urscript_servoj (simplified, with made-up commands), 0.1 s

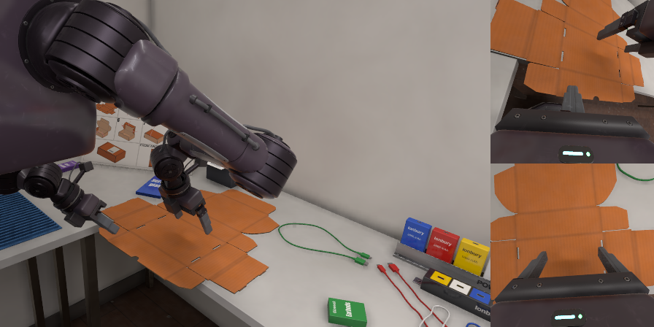R joints 51 24 -86 99 -67 -60 149, 434 -29 855, 42 0 -91, 1 -100 1, 100. L joints 1 55 -87 125 46 -38 58, 275 93 845, 62 -29 -73, 1 -93 37, 0. Torso joints 819. Base. Camera -207 -679 1387, 74 57 -37, 63 -77 8
right: servoj([0.8971, 0.4262, -1.4977, 1.7333, -1.1689, -1.0394, 2.5968])
right: rq_move(23)
left: servoj([0.0103, 0.9596, -1.5143, 2.1745, 0.7965, -0.6575, 1.0070])
left: rq_move(255)
set_torso([0.819])
set_base([0.000, 0.000, 0.0000])

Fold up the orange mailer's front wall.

right: servoj([0.8984, 0.4257, -1.4983, 1.7300, -1.1659, -1.0350, 2.5942])
left: servoj([-0.0923, 0.8371, -1.5679, 2.0256, 0.9930, -0.4582, 0.9301])
set_base([0.000, 0.000, -0.0001])
